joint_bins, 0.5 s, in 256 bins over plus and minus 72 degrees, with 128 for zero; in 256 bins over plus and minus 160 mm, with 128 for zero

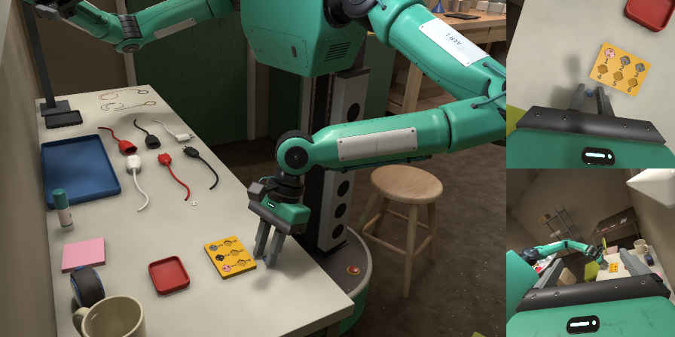R joints 64 34 -44 87 -44 67 -40, 625 -67 429, -17 98 -7, 94 14 -31, 110. L joints 27 70 -50 115 -130 66 47, 509 402 15, 32 1 -95, 4 -100 0, 24. Torso joints 643. Camera 898 854 527, -55 -69 -48, -79 62 1

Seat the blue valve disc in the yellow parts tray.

128 128 128 128 128 128 128 255 129 127 128 128 128 129 128 29 128
